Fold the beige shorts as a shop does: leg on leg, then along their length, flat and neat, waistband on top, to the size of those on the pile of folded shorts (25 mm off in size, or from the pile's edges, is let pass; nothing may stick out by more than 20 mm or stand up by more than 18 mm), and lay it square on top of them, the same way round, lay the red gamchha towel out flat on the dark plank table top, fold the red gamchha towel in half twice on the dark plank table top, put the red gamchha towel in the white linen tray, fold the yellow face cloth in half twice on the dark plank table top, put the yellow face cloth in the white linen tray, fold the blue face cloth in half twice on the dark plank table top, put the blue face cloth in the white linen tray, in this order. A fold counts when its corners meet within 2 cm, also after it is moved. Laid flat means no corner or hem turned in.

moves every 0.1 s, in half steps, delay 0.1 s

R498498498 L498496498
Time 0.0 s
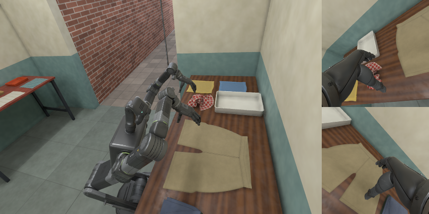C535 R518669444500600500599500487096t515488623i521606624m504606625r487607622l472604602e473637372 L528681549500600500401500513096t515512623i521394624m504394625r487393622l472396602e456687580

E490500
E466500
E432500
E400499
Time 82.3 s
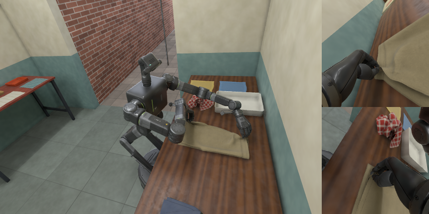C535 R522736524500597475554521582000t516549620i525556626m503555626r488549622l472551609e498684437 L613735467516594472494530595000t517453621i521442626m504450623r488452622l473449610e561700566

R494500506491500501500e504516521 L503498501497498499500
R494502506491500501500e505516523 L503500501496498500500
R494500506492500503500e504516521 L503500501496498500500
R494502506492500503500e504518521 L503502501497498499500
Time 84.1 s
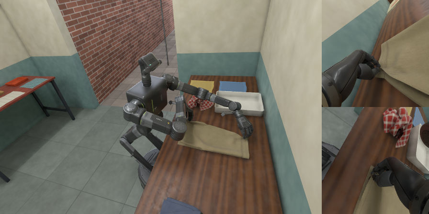C535 R521738526496593463553533578000t515548621i523557626m504556626r488552622l472555609e501689447 L616737467517593467491535593000t517453621i524442626m504449623r488447622l472445610e560702566

R500496504i499504500m500503500r500506500 L499496506i497498499m500493501r500498499l500496500
R500496504t500490501i499507500m500507500r500508500l500507500 L498496508t499510501i499493500m500493501r500494500l500492500
R500496504t500499500i500501500m500501500r500502500l500503500 L496496509t500501500i500499500m500499500r500498500l500497500
R502494506t500496500i500506500m500506500r500506500l500507500 L496494509t501504499i501494500m500495499r500493500l500493500
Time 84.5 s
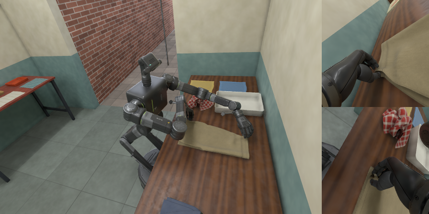C535 R521738527496593463552533578018t515529625i521562625m504562625r488562621l472563609e501689448 L616737468517593467491535593017t514470625i520439625m504437626r488439622l472437609e560702567

R502492506t500491500i500510500m500510500r500510500l500510500 L496494509t501500499i500499500m500499499r500498500l500498500
R502488506502500499500t500489500i500511500m500511500r500511500l500511500 L496492509502500499500t500506500i500493500m500494500r500494500l500493500
R500482504506500498500r500508500l500508500 L496486512506502498500t500502500i500497500m500498500r500498500l500497500
R504464502512500497500 L495470515512502497500t500507500i500493500m500493500r500493500l500493500e515470512
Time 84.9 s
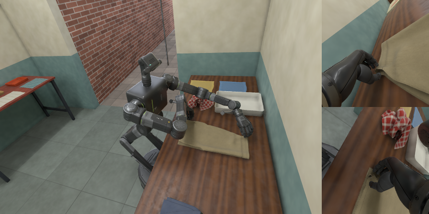C535 R522736529496593463553533578036t515521625i521572626m504573625r488573622l472574610e502689450 L616736470518593467491535593023t515472624i521434625m504434625r488433622l472431609e560702570

R508444502519500493500 L495452518521502496500t500502500i500498500m500498500r500498500l500498500
R512430500522500490500e499462465 L491442520527504494500t500507500i500494500m500494500r500494500l501494500
R513430499523500492500e502440458 L491442523529504493500t500505500
R516442495517500494500e502432463 L490450521523504495500r500496500
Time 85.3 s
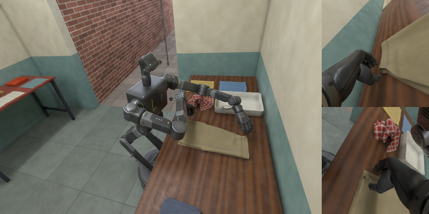C535 R524727530500596474554522582042t515518625i521575626m504575625r488576622l472578610e501686445 L616729474520596478493523597035t515478624i521428625m504428625r487428622l472425609e563695572

R515460493511500495500e499444472 L490462518516504495500l500499500
R515474490507500496500e498456478 L491474515511504498500
R515480486505500497500e495464477 L491480513508504497500
R516482480503502498500 L491482513506504498500
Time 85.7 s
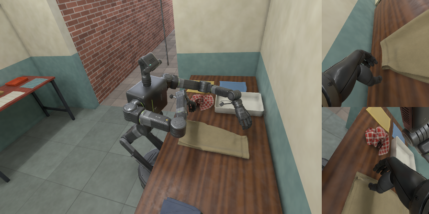C535 R528719529504598483554512583042t515518625i521575626m504575625r488576622l472578610e501674439 L614721479522597490497511599042t515482624i521425625m504425625r487424622l473422609e566689573

R516482473503502498500 L491482513506504498500
R516484469502502496500 L491482513506502498500
R517484463502502496500 L491484513506502498500
R516484459502502496500 L491484513
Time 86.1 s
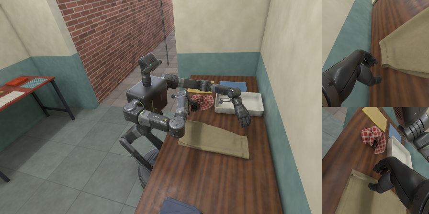C535 R531716524505599485555510583042t515518625i521575626m504575625r488576622l472578610e499671434 L613718481523597493499507600042t515482624i521425625m504425625r487424622l473422609e566687574

R517486456502504496500 L491486513504504500500
R518486450501504494500 L491486513504504500500
R518488446501504494500 L490486511503504498500
R519490440500504496500 L490488511503502498500
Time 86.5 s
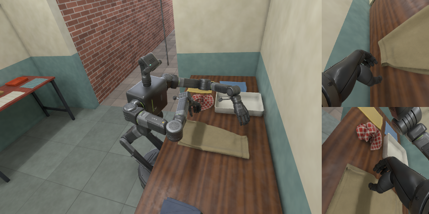C535 R535713516508599486557507582042t515518625i521575626m504575625r488576622l472578610e495671428 L612716484524597496501504600042t515482624i521425625m504425625r487424622l473422609e567685576

R517490437500504496500 L489488509503502498500
R518490432500506493500e463510460 L491488508504502500500
R519490426500506493500e460512459 L491490508
R522494422498506494500 L491492508502502499500
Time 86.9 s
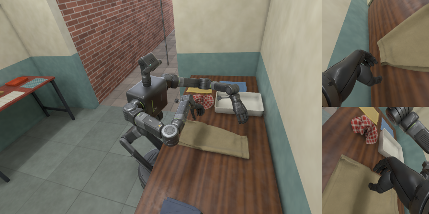C535 R540711504511598486560504580042t515518625i521575626m504575625r488576622l472578610e488671419 L611714486525597498503502600042t515482624i521425625m504425625r487424622l473422609e567684577

R522492419498506494500 L491492508502502499500
R522494415498506494500 L491492508502502499500
R521494411498506494500 L492492505502502499500
R521496406498508494500 L490494504
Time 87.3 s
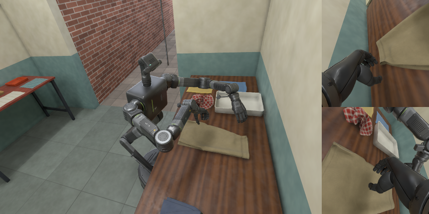C535 R545710488515598485563502577042t515518625i521575626m504575625r488576622l472578610e480672411 L609713488525597498504501600042t515482624i521425625m504425625r487424622l473422609e567684579

R521496403497508492500 L490496504502502499500
R517498418498506494500 L490496504
R512498438500504496500
R507498467
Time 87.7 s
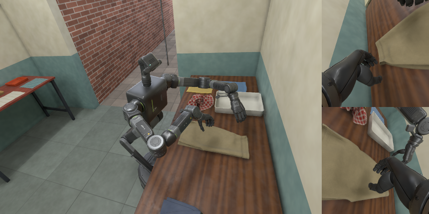C535 R549710470518597483567500574042t515518625i521575626m504575625r488576622l472578610e470673405 L608712488526597499505500600042t515482624i521425625m504425625r487424622l473422609e567684580

R503498486499502498500
hold
hold
R497496502
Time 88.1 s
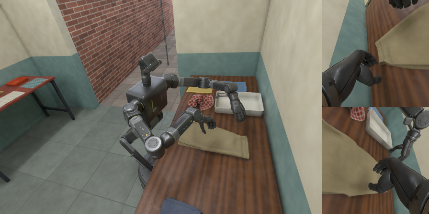C535 R550710465519597483568500573042t515518625i521575626m504575625r488576622l472578610e468673404 L608712489526597499505500600042t515482624i521425625m504425625r487424622l473422609e566684580

R493496507498498501500
R485498514499496506500
R476500525498492511500
R468500535497490514500
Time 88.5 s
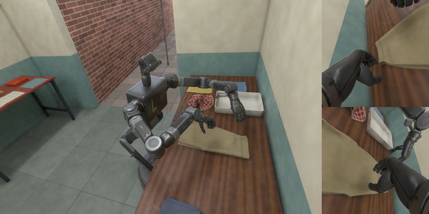C535 R549710466518597482567501574042t515518625i521575626m504575625r488576622l472578610e469673404 L608712489526597499505500600042t515482624i521425625m504425625r487424622l473422609e567684580

R463502543495488518500e525484513
R460504545495486518500e527484516
R462506545495486518500e528488518
R464508544496488517500e529494519
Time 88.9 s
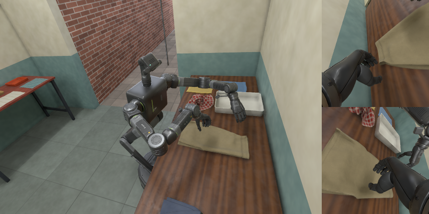C535 R542711474509598480560511579042t515518625i521575626m504575625r488576622l472578610e473670406 L608712489526597499505500600042t515482624i521425625m504425625r487424622l473422609e567684580

R466510543496490517500
R465512541497490514500
R466512540497490514500
R468514542496490512500
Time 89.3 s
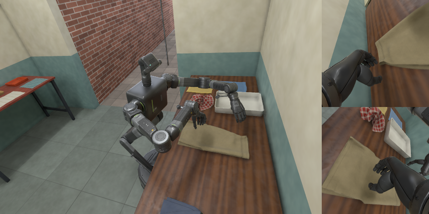C535 R536713482500598478552519583042t515518625i521575626m504575625r488576622l472578610e479669410 L608712489526597499505500600042t515482624i521425625m504425625r487424622l473422609e567684580

R470514543496492512500
R472516542498492511500
R473518539498492511500
R474518538498494508500
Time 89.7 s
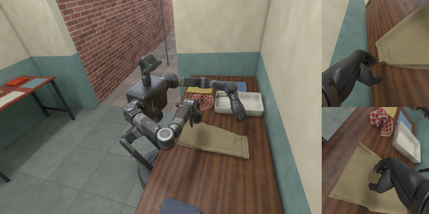C535 R530716491493597475545525585042t515518625i521575626m504575625r488576622l472578610e484670415 L608712489526597499505500600042t515482624i521425625m504425625r487424622l473422609e567684580

R474520538498494508500
R475520539500496507500
R477522538499496506500
R479522537499496506500
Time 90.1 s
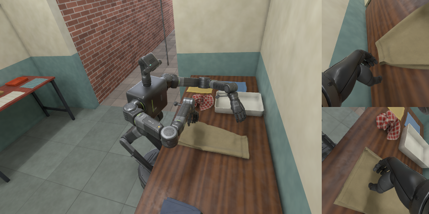C535 R525720498488596474540529587042t515518625i521575626m504575625r488576622l472578610e489672420 L608712489526597499505500600042t515482624i521425625m504425625r487424622l473422609e567684580

R479522537
R480522536
R482524535
R482530535e515512524
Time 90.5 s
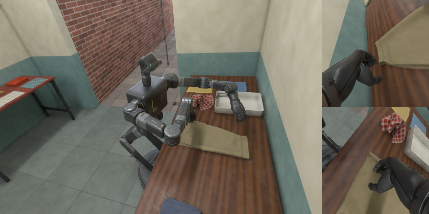C535 R521725506486595473538531587042t515518625i521575626m504575625r488576622l472578610e492675425 L608712489526597499505500600042t515482624i521425625m504425625r487424622l473422609e567684580

R482534535
R484540534
R488540534
R493532533
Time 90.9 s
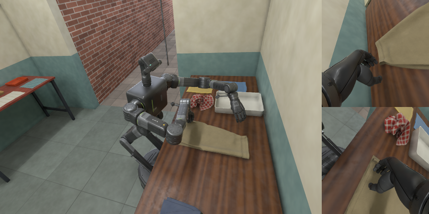C535 R518732513486595473538531587042t515518625i521575626m504575625r488576622l472578610e495678429 L608712489526597499505500600042t515482624i521425625m504425625r487424622l473422609e567684580

R502522537500500500500
R508514542
R511506543e515526542
R508502535e509530537
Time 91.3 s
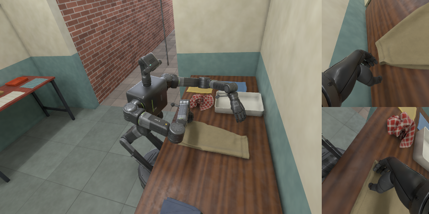C535 R519738520486595472538531587042t515518625i521575626m504575625r488576622l472578610e498682436 L608712489526597499505500600042t515482624i521425625m504425625r487424622l473422609e567684580

R505500523e504526526
hold
Rm500501500
R497498499
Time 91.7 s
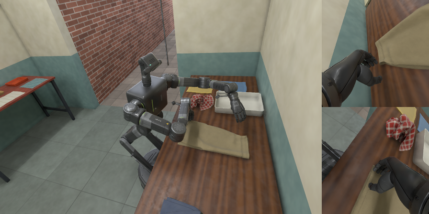C535 R521738525486595473538531587042t515518625i521575626m504575625r488576622l472578610e500686441 L608712489526597499505500600042t515482624i521425625m504425625r487424622l473422609e567684580

hold
R498498501
R500500507
R501496513m500501500
R504474510501500497500
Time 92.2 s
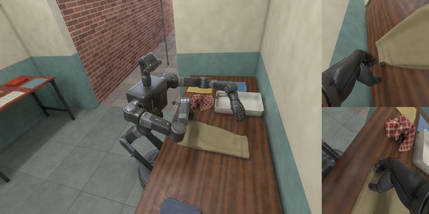C535 R521738526486595473538531587043t515518625i521575626m504575625r488576622l472578610e500686442 L608712489526597499505500600042t515482624i521425625m504425625r487424622l473422609e567684580

R504448500505500492500
R508432486509502485500
R513432475511504481500
R517440468512506478500m500499500
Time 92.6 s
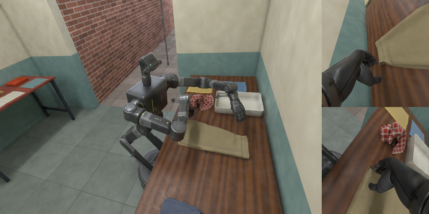C535 R523729526492597477540525588043t515518625i521575626m504576625r488576622l472578610e500683441 L608712489526597499505500600042t515482624i521425625m504425625r487424622l473422609e567684580

R519450467510506479500
R519464467507506481500
R519474467503506486500
R520480464501508490500
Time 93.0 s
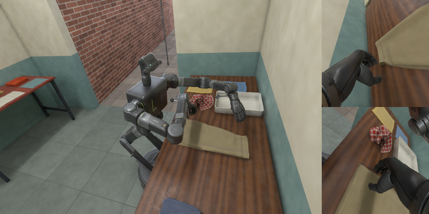C535 R527720520505598483547513588043t515518625i521575626m504575625r488576622l472578610e496680432 L608712489526597499505500600042t515482624i521425625m504425625r487424622l473422609e567684580

R519482462502508492500i500501500m500501500
R517484460500506493500
R518484458500506493500
R519482455500506493500
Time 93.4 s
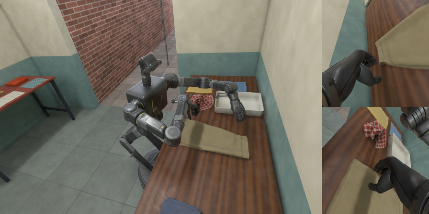C535 R532717512509598483551510585043t515518625i521576626m504576625r488576622l472578610e493679426 L608712489526597499505500600042t515482624i521425625m504425625r487424622l473422609e567684580

R519484452500508493500
R518486450500508493500
R517486449500508493500r500501500l500501500
R519486445500506493500
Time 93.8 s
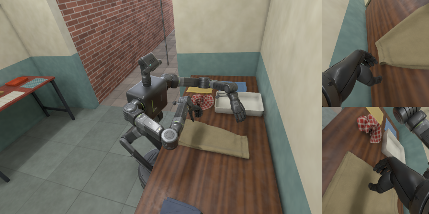C535 R536714503513598483556507582043t515518625i521576626m504576625r488576622l472578610e488677420 L608712489526597499505500600042t515482624i521425625m504425625r487424622l473422609e567684580

R518488443500506493500e468490468
R519490440500508493500
R518490439501508494500t500499500i500501500m500501500
R520490435501508494500
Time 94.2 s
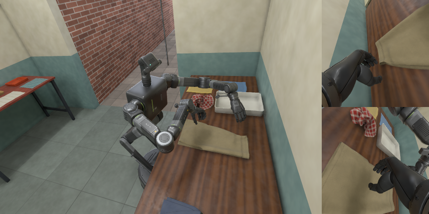C535 R540712491517597482560504580044t515518625i521576626m504576625r488577621l472579610e482676414 L608712489526597499505500600042t515482624i521425625m504425625r487424622l473422609e566683580

R521492432500508496500
R520492430500510496500
R521492429501508497500t500499500r500501500l500501500
R520494428501508497500
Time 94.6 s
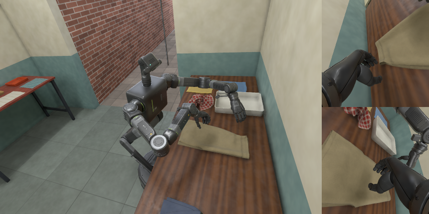C535 R545711478518597482565502576045t515517625i521577626m504577625r488577621l472579610e475676408 L608712489526597499505500600042t515482624i521425625m504425625r487424622l473422609e566684580

R520494423501508497500
R520496421501510497500
R520496423502510499500i500501500m500501500
R516498433
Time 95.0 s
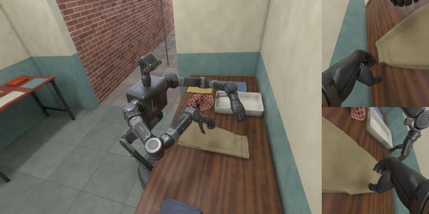C535 R550710463519596481569501572046t515516625i521577626m504577625r487578621l472580610e468676404 L608712489526597499505500600042t515482624i521425625m504425625r487424622l473422609e566684580

R513496449502504499500
R506498472
R501498490500502500500
hold
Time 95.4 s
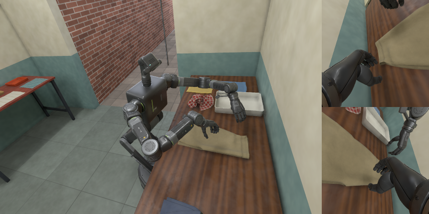C535 R552710454518597482571500570047t515516625i521578626m504578625r487578621l472580610e464676402 L608712489526597499505500600042t515482624i521425625m504425625r487424622l473422609e566684580

hold
hold
B501497505
B505489518
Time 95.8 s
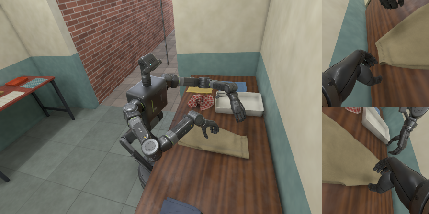C535 R552710454518597482571500570047t515516625i521578626m504578625r487578621l472580610e464676402 L608712489526597499505500600042t515482624i521425625m504425625r487424622l473422609e566684580

B510477537
B514468553
B517463560
B516464558
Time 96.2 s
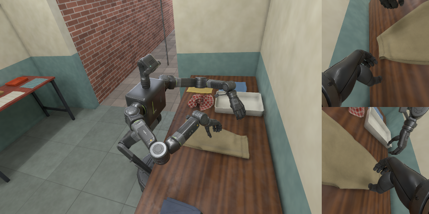C535 R558710456520597484563500578047t515516625i521578626m504578625r487578621l472580610e475676394 L610712497525597502493499600042t515482624i521425625m504425625r487424622l473422609e559684582

B514468551
B509478535
B505490517
hold
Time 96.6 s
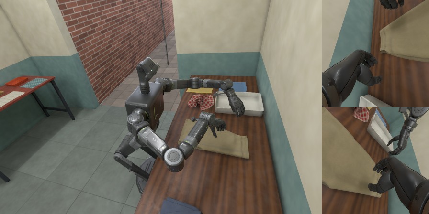C535 R565710456522597487552500586047t515516625i521578626m504578625r487578621l472580610e492676385 L610712503525597506480499598042t515482624i521425625m504425625r487424622l473422609e548684583

hold
hold
hold
hold
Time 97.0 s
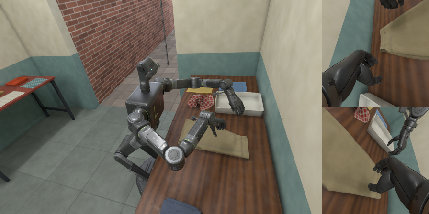C535 R565710458522597486552500586047t515516625i521578626m504578625r487578621l472580610e493676385 L611712505525597505480500598042t515482624i521425625m504425625r487424622l473422609e548684583

hold
hold
hold
R511498488502498499500m500499500 L500498487498506501500
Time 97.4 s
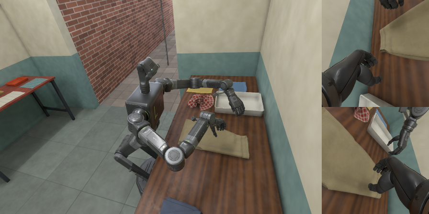C535 R565710458522597487552500586047t515516625i521578626m504578625r487578621l472580610e493676385 L611712505525597506480500598042t515482624i521425625m504425625r487424622l473422609e548684583

R529500472504496501500t500501500i500499500 L503498470497514503500
R548504453507494502500 L505500450496522506500
R557506443508494504500r500499500l500499500 L508504441496528506500
R563510442508494504500i500499500m500499500 L509508436494528506500
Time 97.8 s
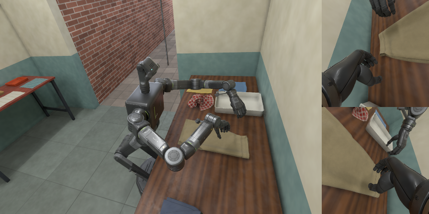C535 R572711452521597490549498587045t515517625i521577626m504577625r487578621l472580610e493677385 L611713498523597501490501600042t515482624i521425625m504425625r487424622l473422609e550684578

R562514444507494502500t500501500m499500500 L507510439494526506500
R557518450506494500500m500499500r500499500 L506512441495524504500
R553522455504494501500i500499500m501500500l500499500 L505514446497520503500
R550524460504496501500m500499500 L504520448497516503500
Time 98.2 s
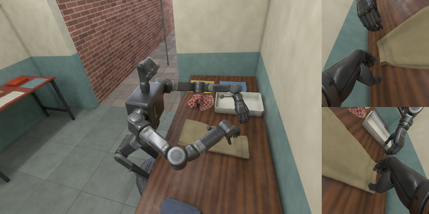C535 R584714441520598496546495589044t515518625i521576626m504576625r488577621l472579610e496679388 L613715486518598494508505600042t515482624i521425625m504425625r487424622l473422609e553684564

R548528466503496501500m500499500 L503524451497514503500
R548530472503498501500 L503526453496510501500
R545534477 L503526457498506501500
R540544481 L503538459
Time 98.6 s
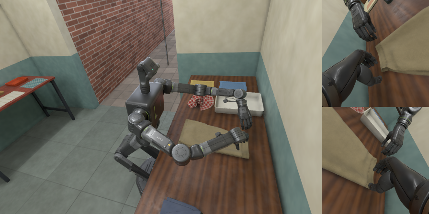C535 R594720435518598499544493590043t515518625i521575626m504576625r488576622l472578610e501681395 L614721476516598490516507598042t515482624i521425625m504425625r487424622l473422609e554684552

R535550484 L501546464
R526546489 L500548473
R517538494 L500540481
R508520499 L497522490
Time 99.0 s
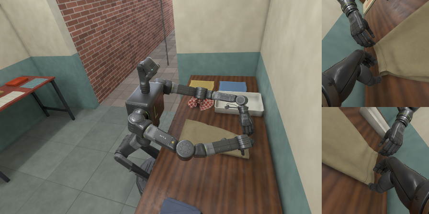C535 R601730431518598499544493590043t515518625i521575626m504575625r488576622l472578610e507683403 L615730469515598490517507598042t515482624i521425625m504425625r487424622l473422609e553685543

L497506497
hold
hold
hold
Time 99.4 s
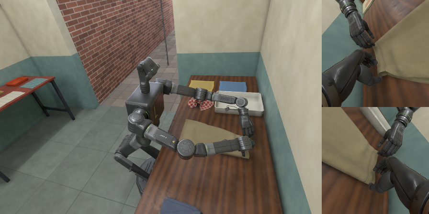C535 R602732431518598499544493590043t515518625i521575626m504575625r488576622l472578610e508684405 L615732468516598490517507598042t515482624i521425625m504425625r487424622l473422609e552686541

R497504499 L496502501
R497510499502500499500 L496510501
R496518501 L496518501497500499500
R496522501503500497500 L496522501496500499500
R498524501 L496524501
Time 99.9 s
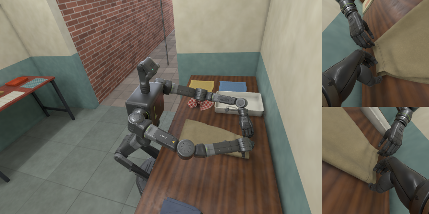C535 R602734431519598499544492590043t515518625i521575626m504575625r488576622l472578610e508685406 L615734468516598490517508598042t515482624i521425625m504425625r487424622l473422609e552687541

R497524499503500497500 L497524503496500499500
R496520501 L496520501
R496514501e504500505 L497514503
R499506503 L498506501
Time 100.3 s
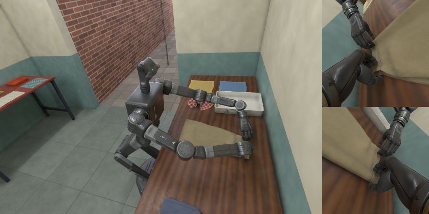C535 R602739431520598501544490589043t515518625i521575626m504575625r488576622l472578610e507688407 L615739468516598487517510598042t515482624i521425625m504425625r487424622l473422609e551690541

hold
hold
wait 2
L496498501
R497496503
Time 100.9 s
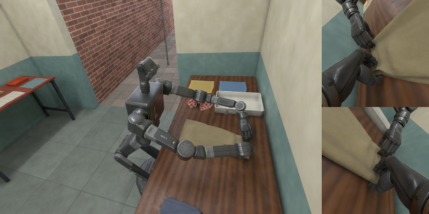C535 R602740431520598501544490589043t515518625i521575626m504575625r488576622l472578610e508688407 L615740468516598487517510598042t515482624i521425625m504425625r487424622l473422609e551691540

L497498503
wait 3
L496498501
R498502501 L498502501
R498504501 L498504501
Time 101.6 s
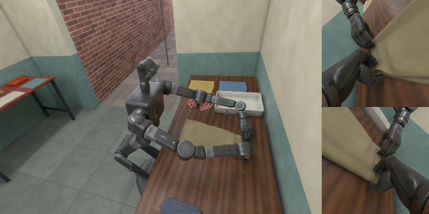C535 R602740432520598501544490589043t515518625i521575626m504575625r488576622l472578610e508688407 L615740468516598487517510598042t515482624i521425625m504425625r487424622l473422609e551691541

R498506501 L498504501
R499504503 L498504501
R499506503 L498506501
Rt500501500 L499508498
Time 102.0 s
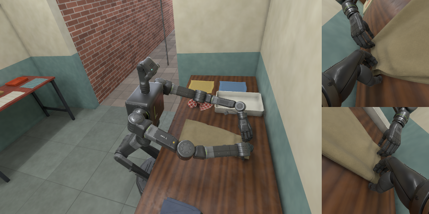C535 R602741431520598501544490589043t515518625i521575626m504575625r488576622l472578610e508688407 L615741468516598487517510598042t515482624i521424625m504425625r487424622l473422609e551691540

hold
R500506500 L498506501
Lt500499500
hold
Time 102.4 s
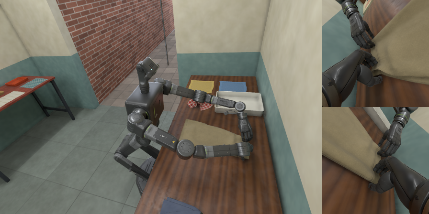C535 R602741432520598501544490589043t515517625i521575625m504575625r488576622l472578610e508688408 L615741468516598487517510598043t515483624i521425625m504425625r487424622l473422609e551690539

Rt500502499 Lt500499500
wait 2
Rt500502500i500501500
Rt500503500i500499500m500498500r500498500l500499500 L498506501t500497500i500502500m500502500r500502500l500501500
R499506503t500505500i500497500m500499500r500493500l500494500 L497506499t500494500m500501500r500506500l500505500
R499506504t501512499i500493499m500497500 Lt501486498i500506499m500503499l500505500
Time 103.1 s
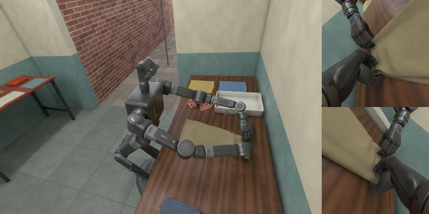C535 R602741432520598501544490589041t515518624i521575625m504574625r488575622l472577610e508688408 L615741468516598487517510598041t515482624i521425625m504426625r487425622l473423609e551691539

Rt502524494i500487497m500494498l500495500 L497506497t502476495i500512498m500506499r500504500l500505500
R499504503t504532489i499481495m500490497r500497500l500496500 L497504497t502477493i500514497m500507498r500503500l500504500
R499504503500500500500t503523492m500491498r500496500l500496500 L497504499t502479492i499516496m500508498r500504500l500504500
R499504503t501510497i500488497r500495500l500495500 L498506501t501490497i500511498m500507499r500505500l500505500
